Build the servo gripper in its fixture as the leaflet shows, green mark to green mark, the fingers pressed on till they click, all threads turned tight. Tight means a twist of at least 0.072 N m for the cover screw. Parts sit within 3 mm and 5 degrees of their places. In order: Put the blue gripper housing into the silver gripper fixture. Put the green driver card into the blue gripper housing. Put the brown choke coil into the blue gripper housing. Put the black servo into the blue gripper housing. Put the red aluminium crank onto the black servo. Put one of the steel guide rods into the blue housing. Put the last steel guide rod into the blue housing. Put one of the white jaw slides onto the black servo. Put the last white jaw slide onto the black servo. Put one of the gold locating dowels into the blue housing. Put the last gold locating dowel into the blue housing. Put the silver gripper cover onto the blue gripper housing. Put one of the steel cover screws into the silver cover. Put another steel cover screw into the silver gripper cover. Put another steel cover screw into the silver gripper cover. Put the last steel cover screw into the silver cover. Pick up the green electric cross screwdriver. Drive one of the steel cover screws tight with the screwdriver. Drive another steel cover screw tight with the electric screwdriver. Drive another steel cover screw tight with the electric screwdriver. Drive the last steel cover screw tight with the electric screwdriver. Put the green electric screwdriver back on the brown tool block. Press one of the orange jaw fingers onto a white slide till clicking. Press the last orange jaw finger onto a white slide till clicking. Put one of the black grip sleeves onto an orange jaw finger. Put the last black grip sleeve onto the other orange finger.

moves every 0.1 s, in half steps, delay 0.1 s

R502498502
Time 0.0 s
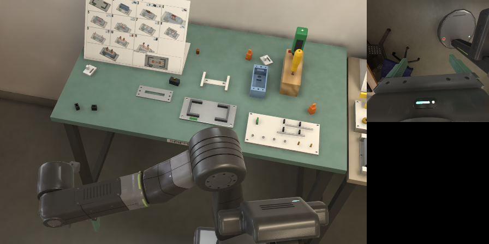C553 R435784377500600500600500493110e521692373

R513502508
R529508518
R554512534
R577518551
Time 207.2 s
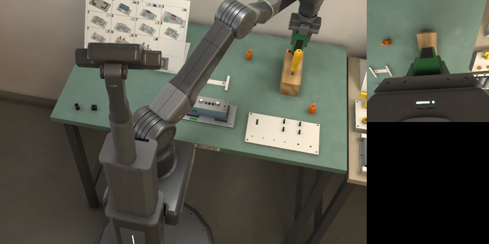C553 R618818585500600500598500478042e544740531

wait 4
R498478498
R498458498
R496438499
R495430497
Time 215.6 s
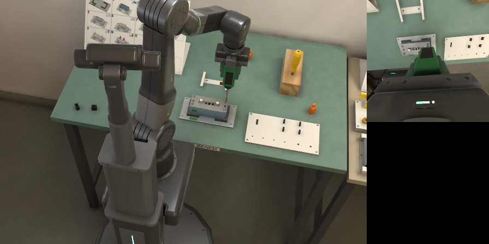C553 R546805529500600499598499481042e491690480

R500496500502492500500
R500492500
R498484500
R496478499
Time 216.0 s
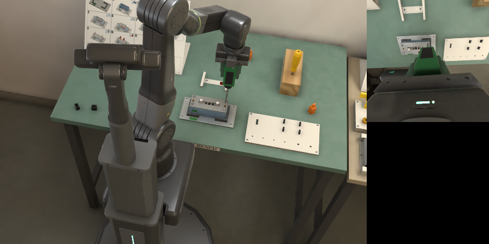C553 R546803529500600500599500484042e490690479

R481476497500502500500
R459476496
R422482492500504500500
R395488488500506500500
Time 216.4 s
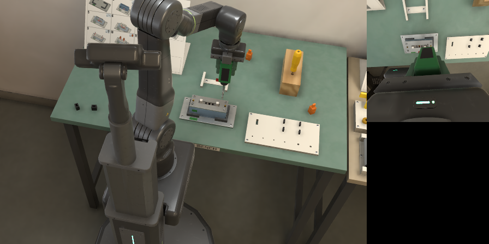C553 R537799529501600500598499482042e485689472

R391494487500506500500
R403498489500504502500
R428498493500504502500
R453498497
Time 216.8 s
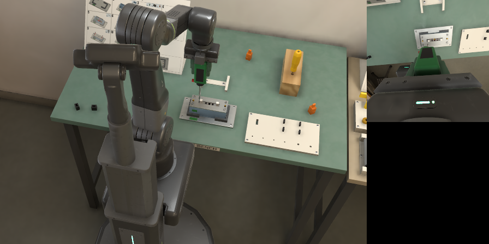C553 R517798526501600500598499479042e479689459

R478500499
hold
R500498500
hold
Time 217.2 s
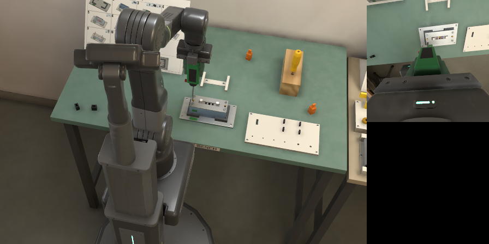C553 R514799526500600500598500478042e478689458

hold
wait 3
R498508500
R498518500
R498520500
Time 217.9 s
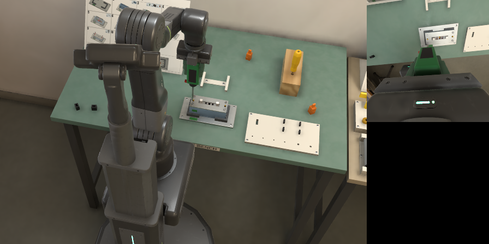C553 R514801526500600500598500479042e479689459

R500514500
R500510500
R500510500
R500510500
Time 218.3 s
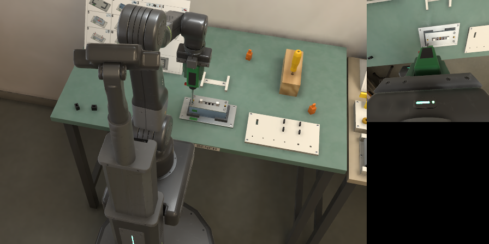C553 R514803526501600500598499479042e479689462

R498512500
R498514500
hold
R500516500
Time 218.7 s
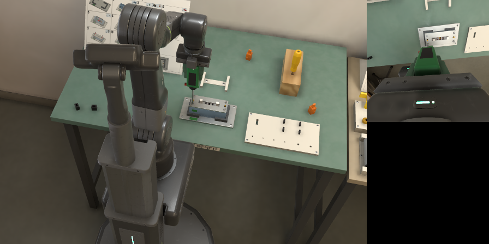C553 R514803526501600500598499479042e480689462

hold
hold
hold
R498516500
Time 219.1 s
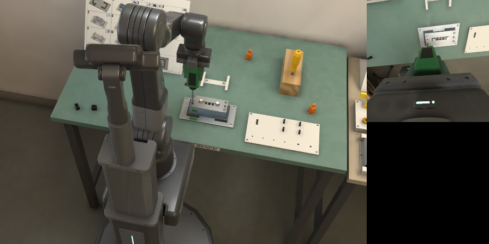C553 R514804526501600500598499479042e480689462

hold
R500516500
R500516500
hold
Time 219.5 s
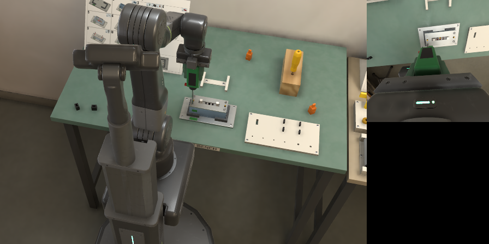C553 R514804526501600500598499479042e480689462

R498518500
hold
hold
R500518500
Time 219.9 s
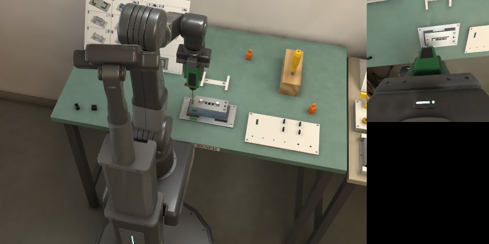C553 R514804526501600500598499479042e480689463

hold
hold
R498518500
hold
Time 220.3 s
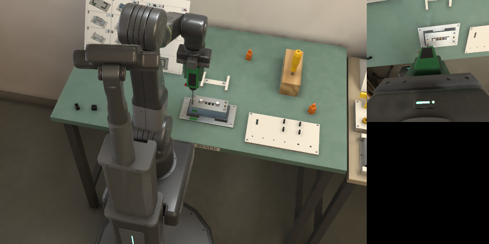C553 R514804526501600500598499479042e480689463

hold
hold
hold
hold
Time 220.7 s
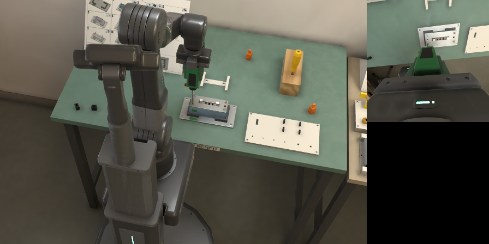C553 R514804526501600500598499479042e480689463

hold
hold
hold
hold
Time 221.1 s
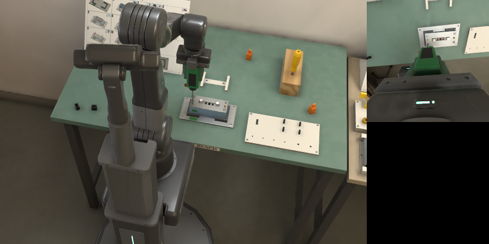C553 R514805527501600499598499480042e480689463

hold
hold
hold
hold
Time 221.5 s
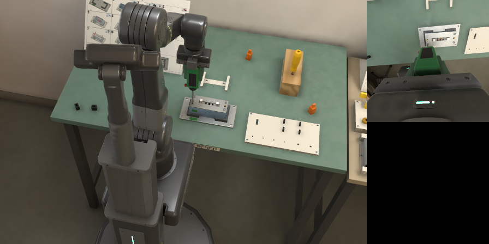C553 R514805527501600499598499480042e480689463

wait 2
R500508500
R500502500
R500500498500498502500
R500498498500492500500
R498496500
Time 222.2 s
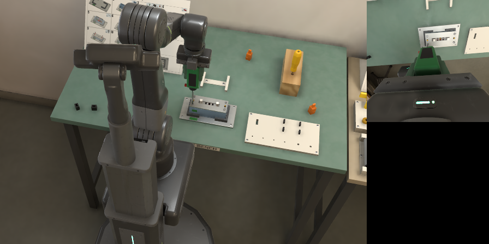C553 R514805526501600500598499482042e480689462

R498492500
R500486500500498502500
R500480502500500502500
R503478520500504500500
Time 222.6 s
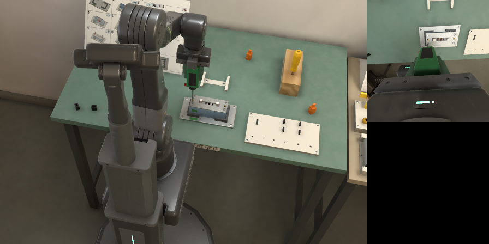C553 R514803526500600500599500484042e479689461

R506480538500508500500
R509484543500508500500
R508486535500506500500
R503492520502504500500
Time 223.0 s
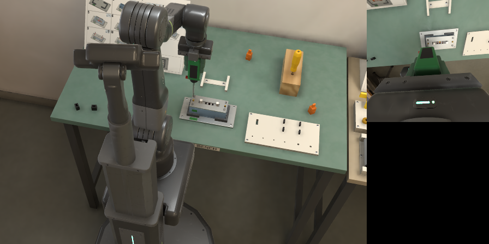C553 R516799534500600499598500479042e481689466

R501496506
hold
hold
hold
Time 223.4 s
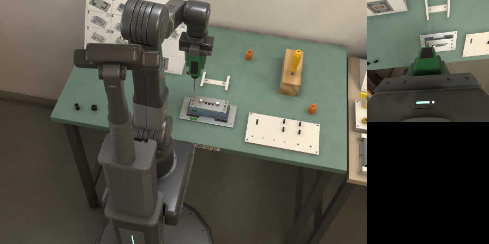C553 R516799535500600500598500478042e481689467

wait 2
R500508500
R500518498
R500520498
R500514500
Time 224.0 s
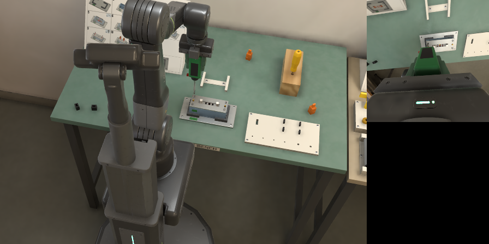C553 R516802535500600500598500478042e481689469

R500512500
R500510498
R500508498
R500512500500500500500
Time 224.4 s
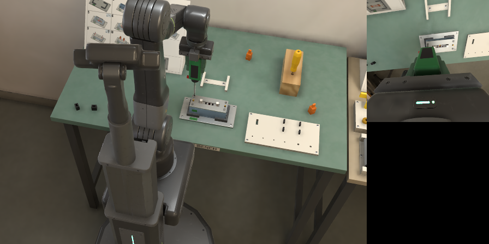C553 R516803535501600500598499478042e482689470

R500514500
hold
R500516500
hold
